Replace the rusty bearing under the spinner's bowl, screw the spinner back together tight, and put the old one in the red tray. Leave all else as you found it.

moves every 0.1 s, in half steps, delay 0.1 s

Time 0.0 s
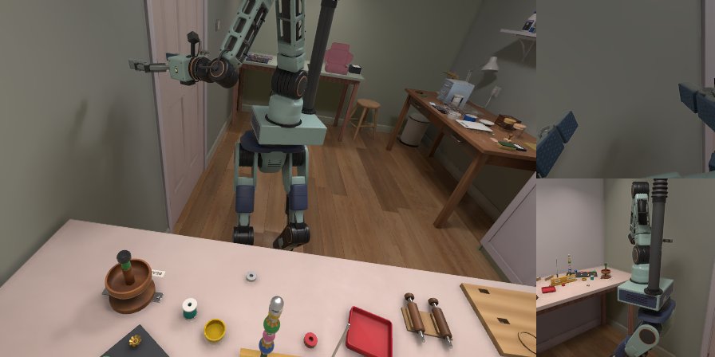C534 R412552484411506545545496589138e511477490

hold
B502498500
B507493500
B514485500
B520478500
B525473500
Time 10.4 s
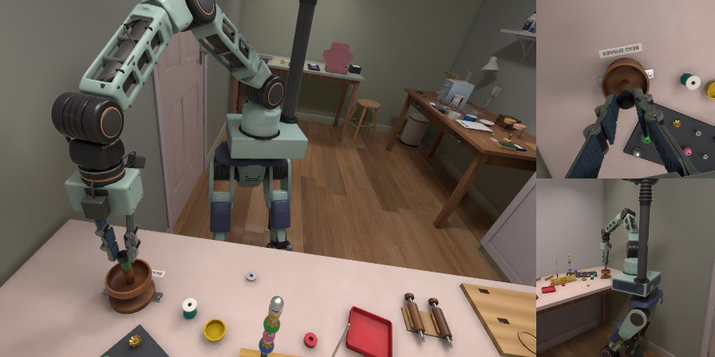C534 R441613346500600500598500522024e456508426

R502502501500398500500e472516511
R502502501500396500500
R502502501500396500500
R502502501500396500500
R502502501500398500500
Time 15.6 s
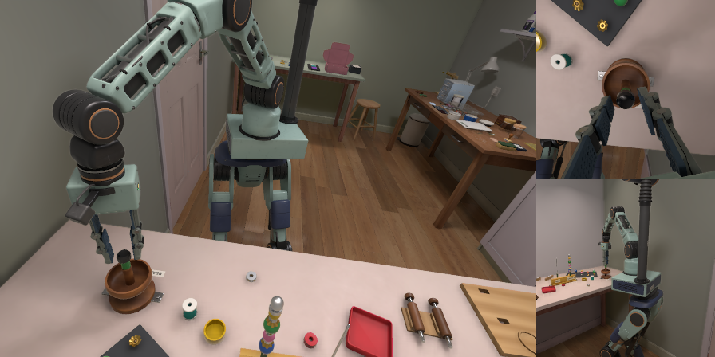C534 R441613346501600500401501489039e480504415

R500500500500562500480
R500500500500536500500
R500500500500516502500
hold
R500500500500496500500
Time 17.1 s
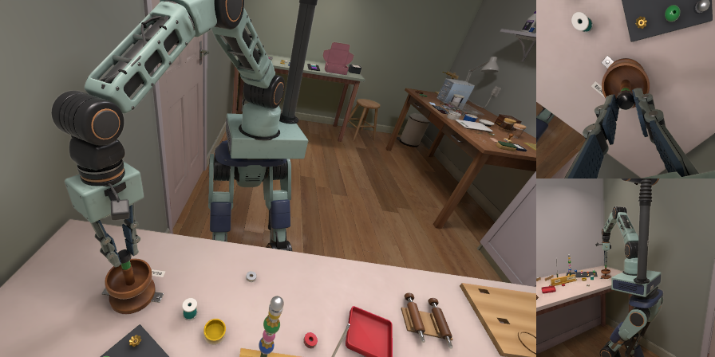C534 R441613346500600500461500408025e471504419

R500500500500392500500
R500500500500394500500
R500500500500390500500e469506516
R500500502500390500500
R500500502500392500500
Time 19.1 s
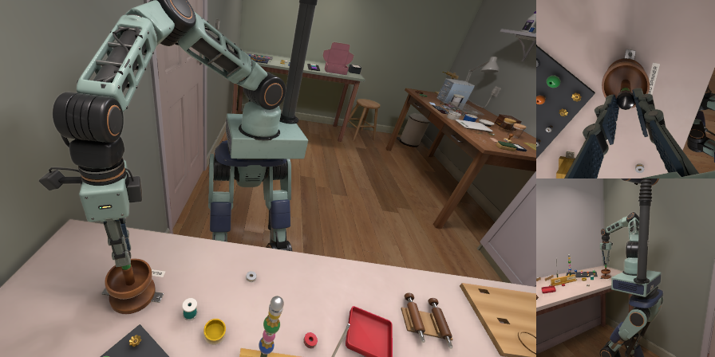C534 R441613346500600500446500584025e444517431

R502500501500414500500
R502500501500438498500e483518506
R502500501500466498500
hold
hold
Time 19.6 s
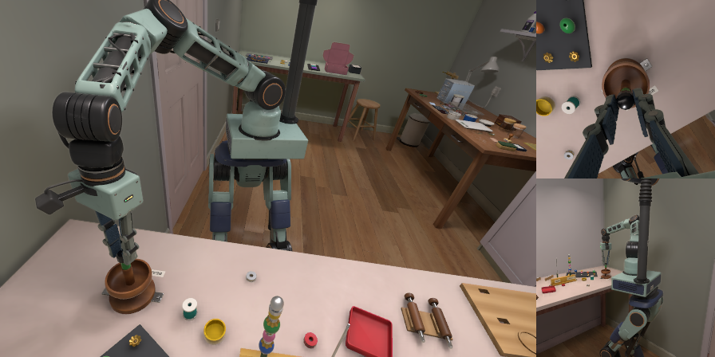C534 R441613346500600499408500539025e440520432

R502500501502506500514
R502500501502512500500
R502500501500528498500
R500500500500550500500
R500500500500576500500
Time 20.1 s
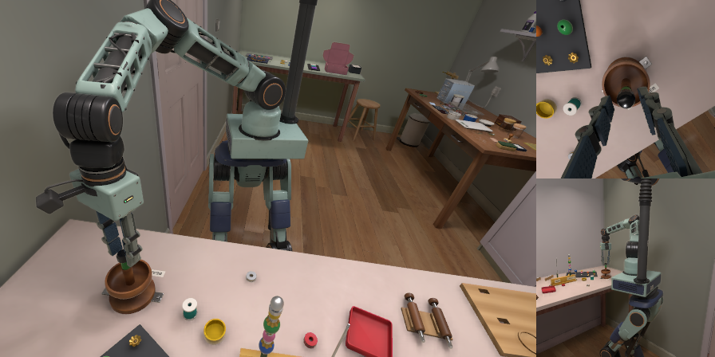C534 R441613347500600500415500553039e442519431

R501500498500596500500
R500500500500606500500e517482496
R500500500500606500500
R500500500500606500500
R500498498500608500500
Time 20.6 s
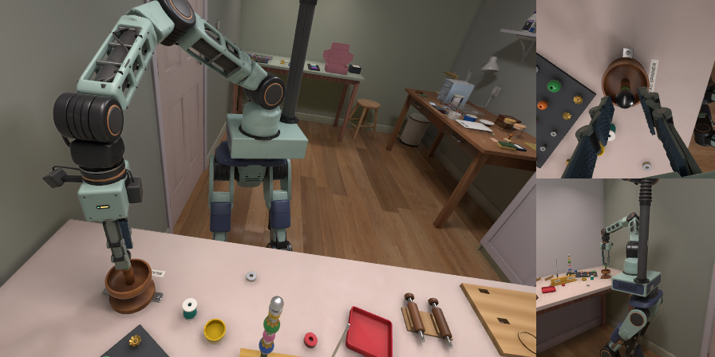C534 R441613346500600500491500600039e448514429

R500500500500608500500
R500500500500608500500e521486493
R500500500500606500500
R498500500500608500500
R500498500500606500500
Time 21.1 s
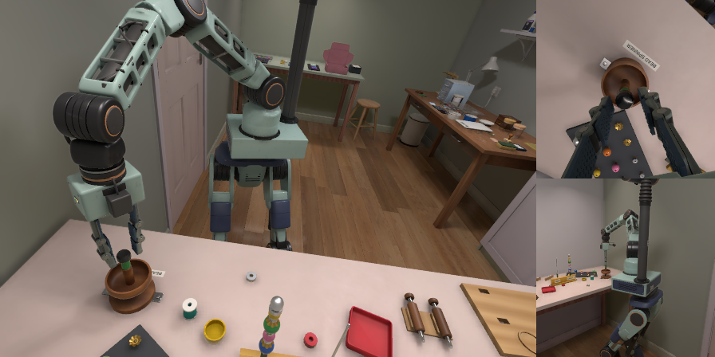C534 R441613346500600500581500559039e454509427

R500500500500606500500
R500500498500606500500e520492491
R500500500500608500500
R500500502500606498500
R500500500500606498500
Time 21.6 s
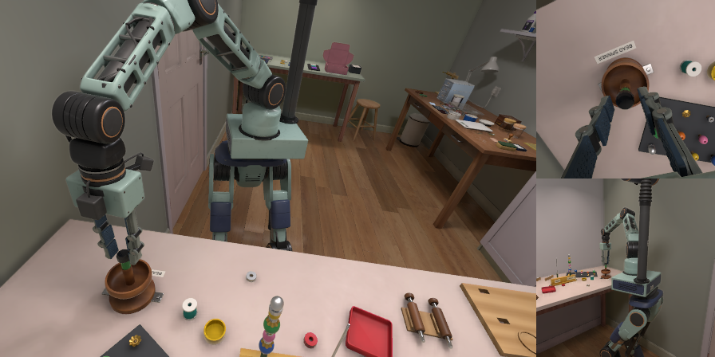C534 R441613346500600500593500463039e461506424

R498500499500608500500
R500500500500608500500
R500500500500606500500e522494490
R500500500500606500500
R500500500500608500500
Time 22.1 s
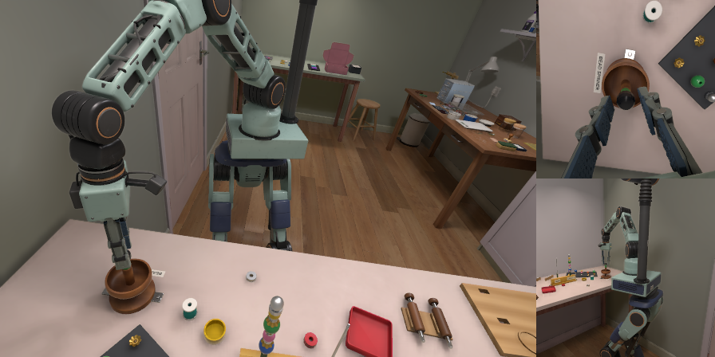C534 R441613346500600500518500402039e468505421

R500498500500608500500
R500498500500606500500
R500500498500608500500e520500491
R500502500500606500500
R498502500500606500500
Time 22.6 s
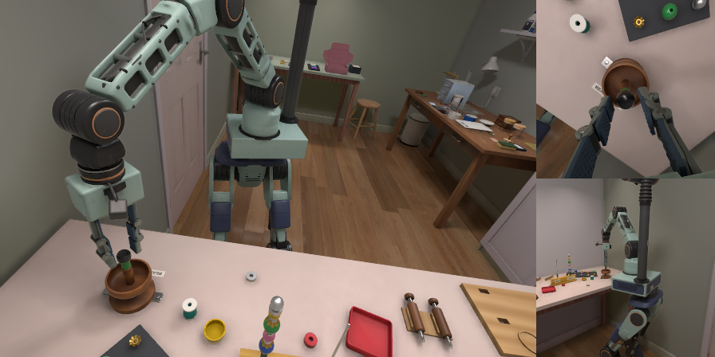C534 R441613346500600500425500434039e475504417

R500500500500606500500
R500500500500602500500
R500500500500584500500
R500500500500560500479
R500500500500538500500
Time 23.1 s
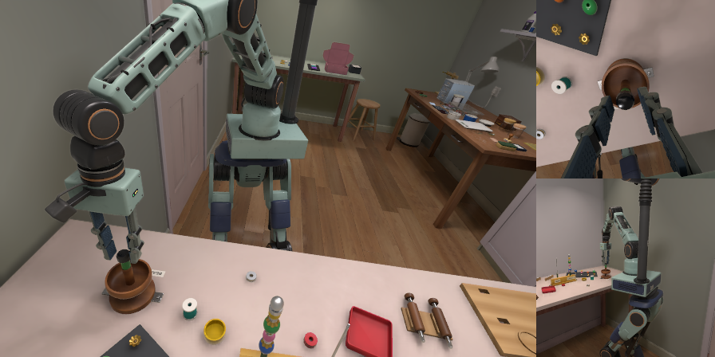C534 R441613346500600500402500517039e482505414

R500500500500518500500
hold
R500500500500496500500
R500500500500476500500
R500500500500452500500
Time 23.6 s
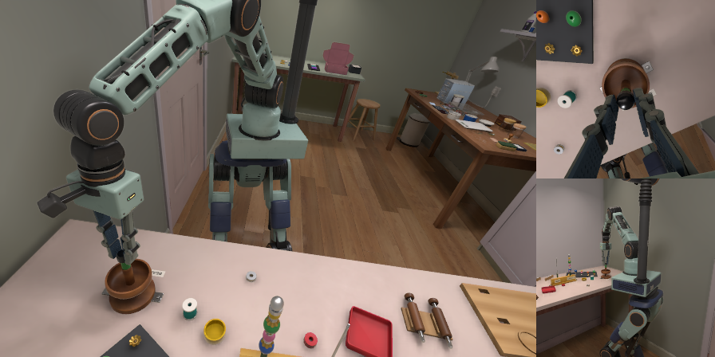C534 R441613346500600500404500526026e482505414

R500498500500424500500e476496512
R500498500500402500500
R500498500500394500490
R500498500500394500500
R498498500500390500500
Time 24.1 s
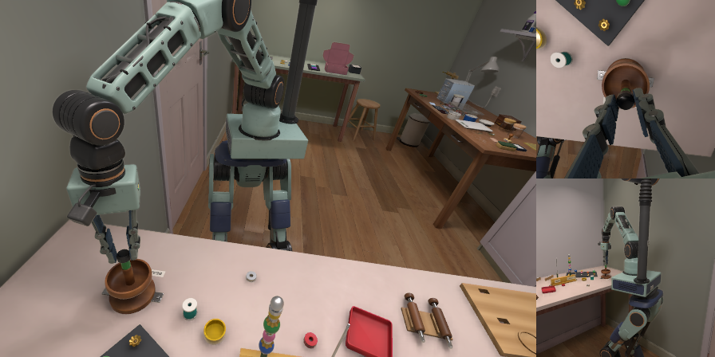C534 R441613346500600500415500447025e475504417

R498498500500392500500
R498498500500392500500e469500516
R500498500500392500500
R500498500500390500500
R500498500500390500500
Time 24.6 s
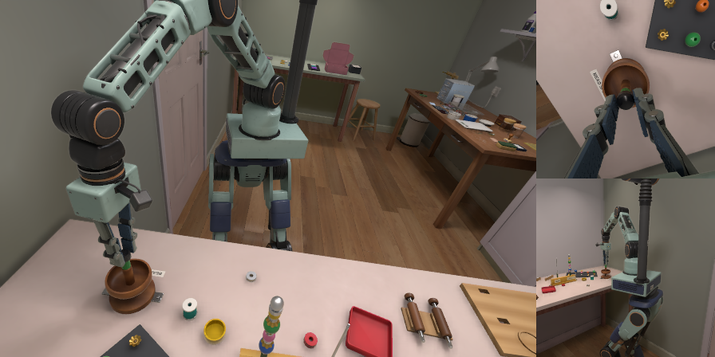C534 R441613346500600501500501400025e468505420

R500496500498390500500
R500496500500392500500e471506515
R500496500500392500500
R500496500500394500500
R500496500500392500500
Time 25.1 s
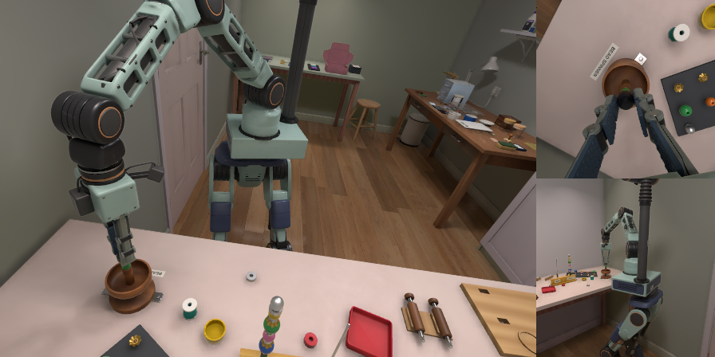C534 R441613346500600500586500450025e461506424

R500496500500392500500
R500496500500392500500e472512513
R502496500500392500500
R502496500500390500500
R502496500500392500500
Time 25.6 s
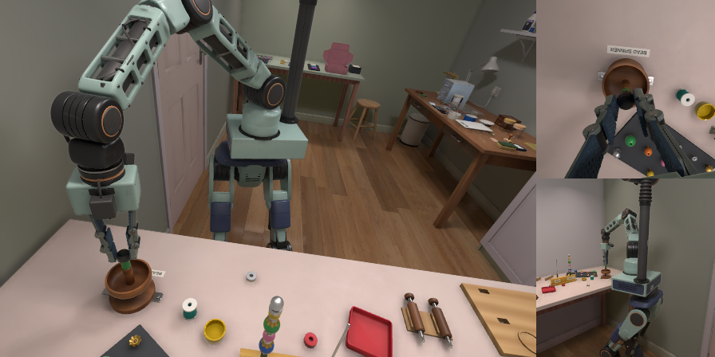C534 R441613346499600500588500548025e454510427

R502496500500392500500e472516513
R502494500500392498500
R502494500500392498500
R502494501498390499500
R502494501500392500500
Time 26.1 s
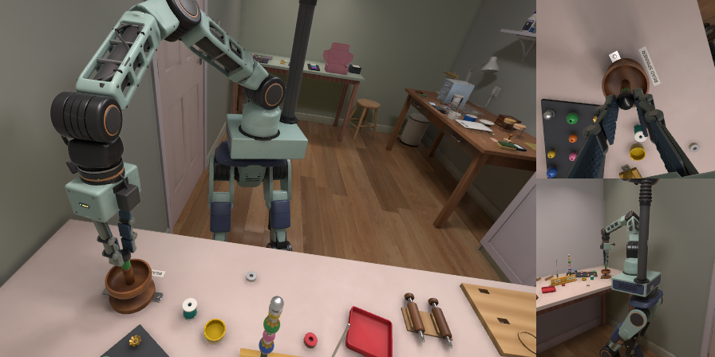C534 R441612346500600500504500600025e447514430

R504494501500392500500e475520508
R500502500500392500500
R498504500500396500500
R500502502500414500500
R502500501500440500500
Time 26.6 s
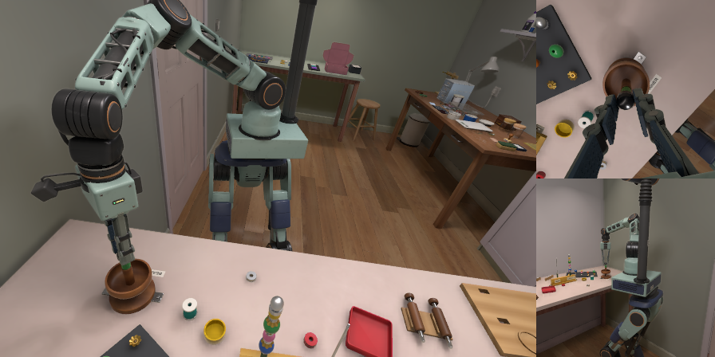C534 R441611346500600499419500558025e442519432

R500500500500466500500
hold
hold
hold
R500492500
R500484500
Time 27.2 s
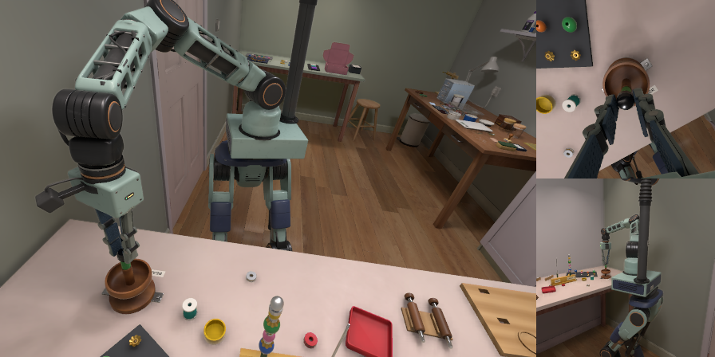C534 R441611346500600499408500540025e441519432

R500482502
R500484500
R500490500
hold
hold
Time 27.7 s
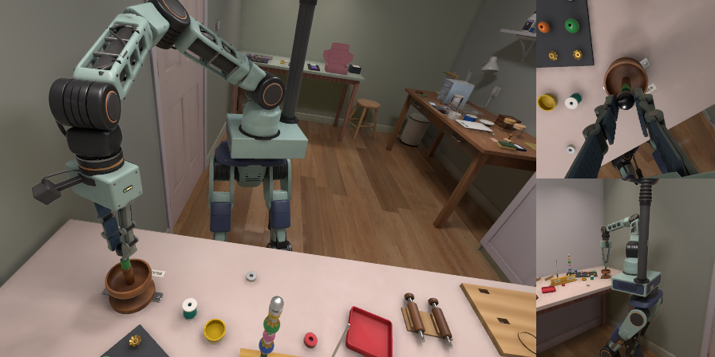C534 R441608346500600500408500540025e442518432

R501496504
R501494512500502500500
R502506526500504500500e489494521
R503524538500506498500
R503542553501508498500
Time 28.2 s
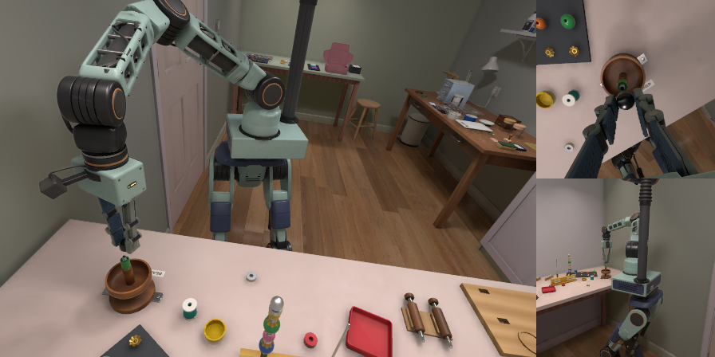C534 R441610352500600499409500542025e440516437

R503552561502510500500
R504564565500510500500
R505568563500510500500
R505574563500512500500
R504574559500512500500e484510518
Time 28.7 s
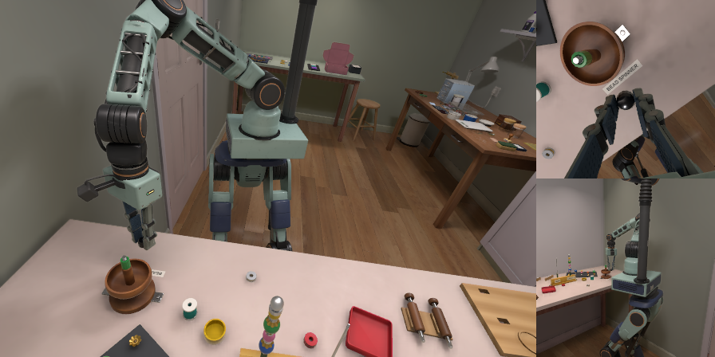C534 R443627369499600499414500551025e436514445

R504566550502510500500
R503560538502508500500
R501548522500506500500
R500534510500504500500
R501524506
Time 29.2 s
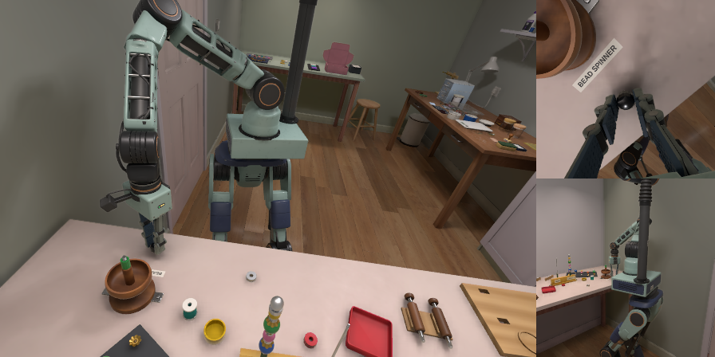C534 R443642377500600500418500557025e434518446

R500516502
R500508500
hold
hold
R500500500500500500515
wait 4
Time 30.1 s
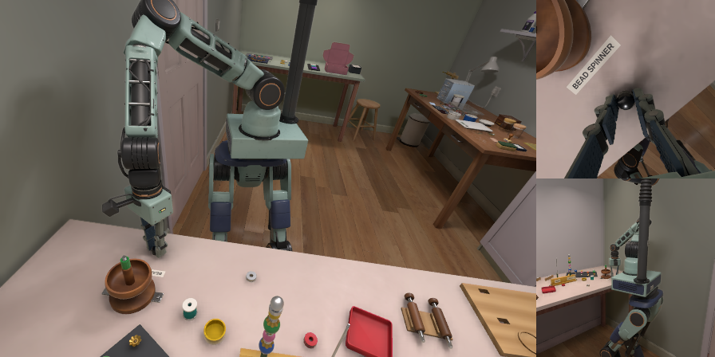C534 R443644378500600500418500557025e433519445

hold
hold
hold
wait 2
R500492498498502500500
R500480498495502503500
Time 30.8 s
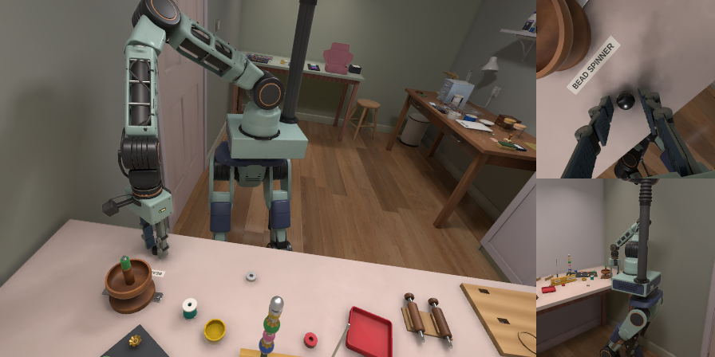C534 R443644378500600500418500557040e434518446

R499462494491504506500
R499444486490506509509
R499428471486510512500e533446517
R498418459483510515500e542444512
R497416447482512517500e548446504
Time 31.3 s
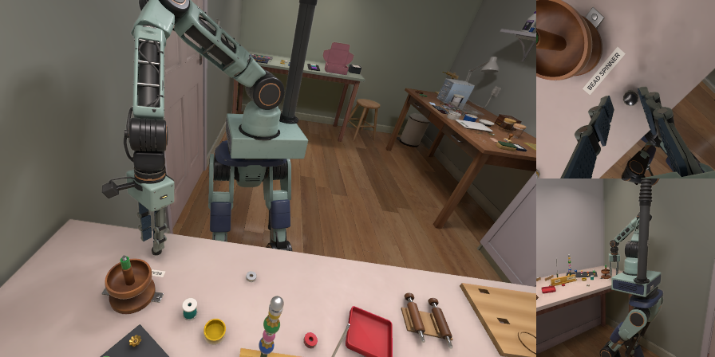C534 R443630373491599489422500562040e442505450

R499422436482512517500e549456492
R498430426482510517500e547466482
R498440424482510517500e541478475
R495458431485510514500
R496476441488508511500
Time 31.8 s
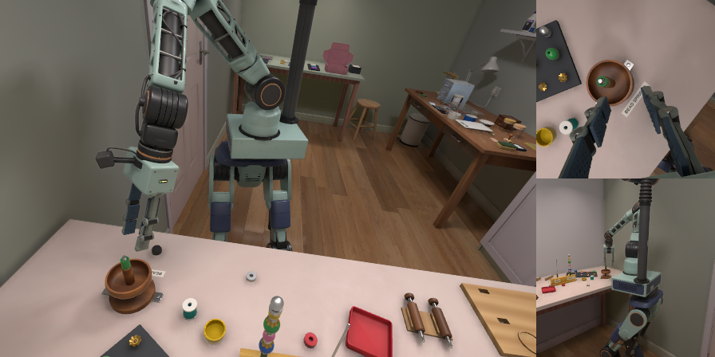C534 R443610355474593475429499570049e453497445

R499494461489504507500
R499506480493502504500
R499508496
hold
hold
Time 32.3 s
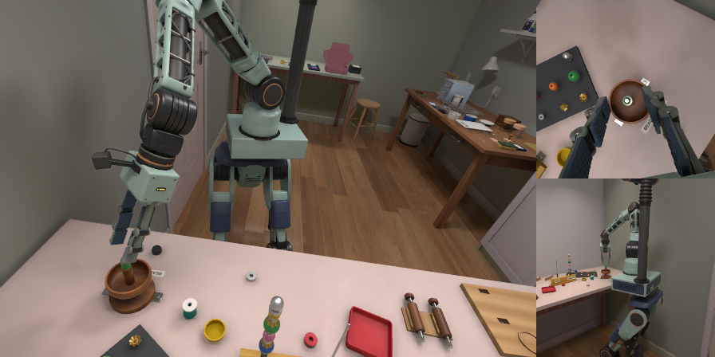C534 R442610347469590470431500572049e455498441

R500500500
R500502500500500502484
R500508498
R500516498
R498528499
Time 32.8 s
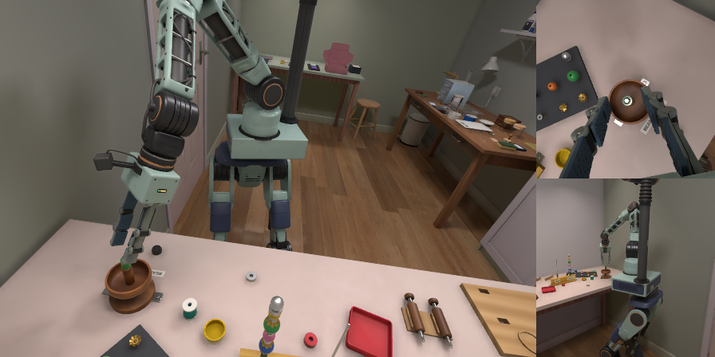C534 R442611347468590470431500572037e455499440

R498536500
R500532500
R500522500
R500510500
hold
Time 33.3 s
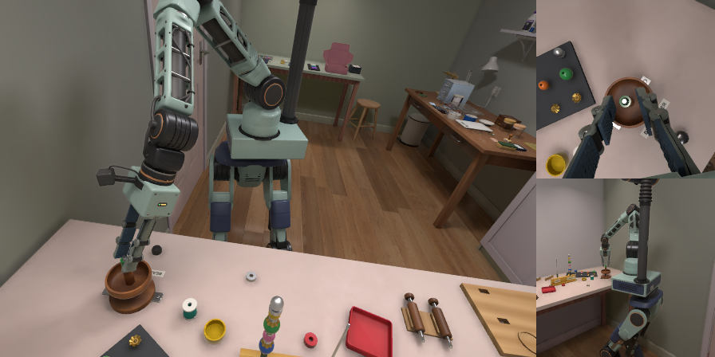C534 R442618347468590470431500572033e454501437

hold
R500500500500500500479
hold
hold
hold
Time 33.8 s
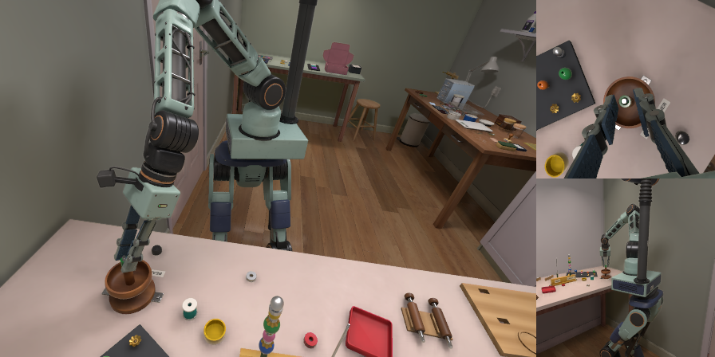C534 R442618347468590470431500572016e454501437

hold
hold
R500500500500500500495
hold
hold
hold
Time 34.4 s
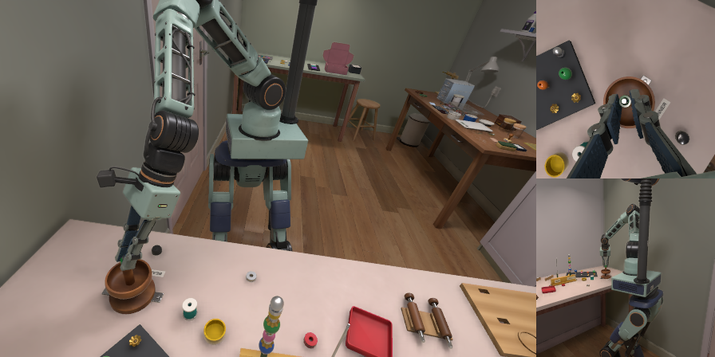C534 R442618347468590470431500572016e454501437

hold
R500490500
R500478500
R500462500e500486518
R500454500e501484522
R500460500
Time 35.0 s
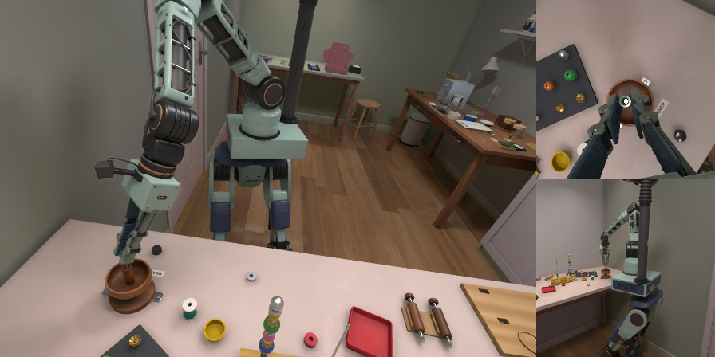C534 R442611347468590470431500572016e455498440

R500472500
R500488500
hold
hold
R505496503
R512496507
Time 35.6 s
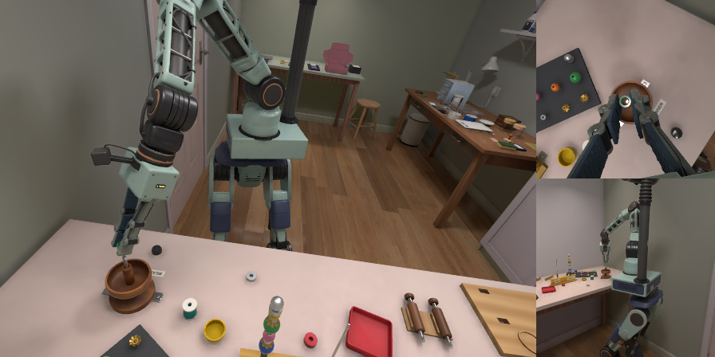C534 R442607347468590470431500572016e456497442

R527512516
R541534523
R550554529500502500500
R560570535e514508472
R561580537e507518463
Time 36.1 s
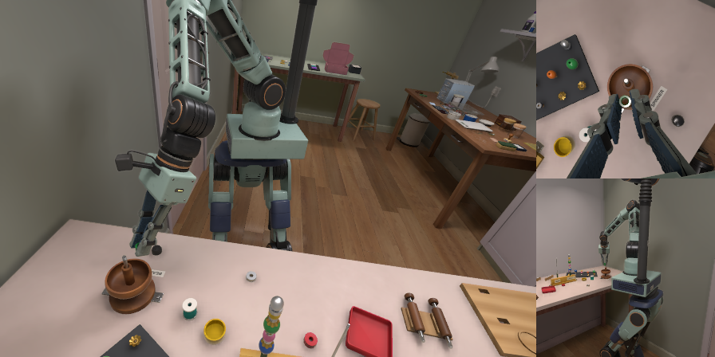C534 R452615353468590470432500573016e460496438

R556584536e505526455
R551582531e503532452
R543574524500502500500e499538453
R529560516
R515546509
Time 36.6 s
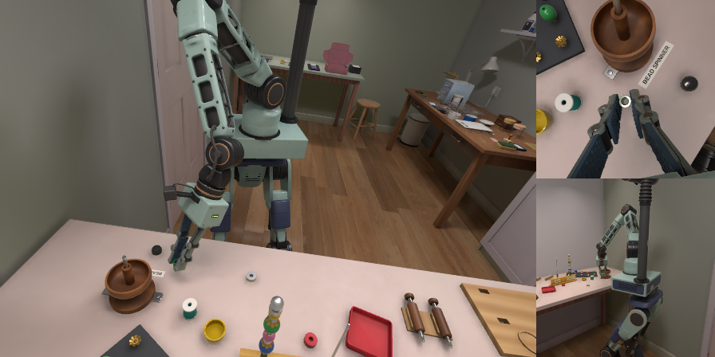C534 R466637361468590470432500573016e460505426

R507532504501500498500
R500518502
R498508500
hold
hold
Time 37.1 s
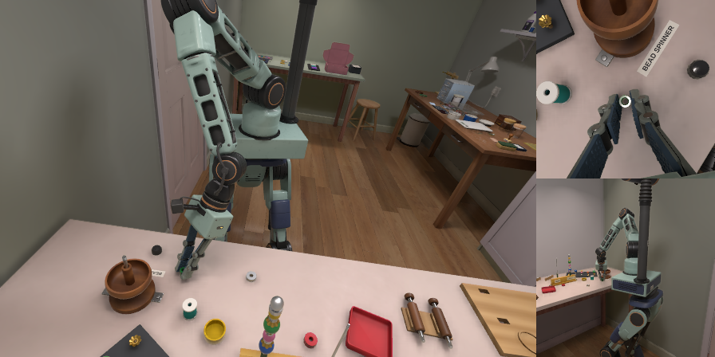C534 R467643361468590471432500573016e459508423

R500500500500500500518
hold
hold
hold
hold
